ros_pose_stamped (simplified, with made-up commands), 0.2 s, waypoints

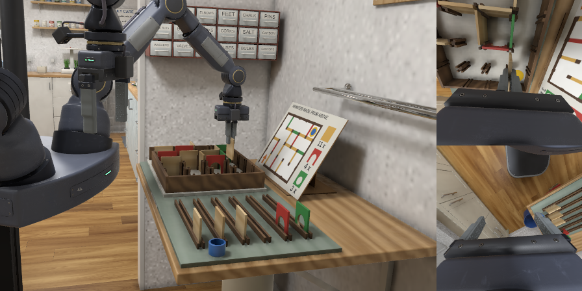R 321 -229 1124, 0 0 -100, 0 100 0, 110. L 408 526 940, 0 0 -100, 88 47 0, 5. Base. Camera 676 -943 1265, -20 95 -22, 98 22 4
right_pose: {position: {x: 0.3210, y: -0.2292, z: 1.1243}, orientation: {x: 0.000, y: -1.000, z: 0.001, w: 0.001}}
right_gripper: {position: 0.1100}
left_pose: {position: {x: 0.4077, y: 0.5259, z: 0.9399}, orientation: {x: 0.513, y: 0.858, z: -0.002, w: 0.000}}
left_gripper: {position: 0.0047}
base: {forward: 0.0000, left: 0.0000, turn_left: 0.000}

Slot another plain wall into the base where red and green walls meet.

right_pose: {position: {x: 0.3208, y: -0.2293, z: 1.1244}, orientation: {x: 0.000, y: -1.000, z: 0.000, w: 0.001}}
left_pose: {position: {x: 0.4079, y: 0.5257, z: 0.9269}, orientation: {x: 0.513, y: 0.858, z: -0.001, w: 0.001}}
left_gripper: {position: 0.0000}
base: {forward: 0.0003, left: -0.0005, turn_left: 0.000}
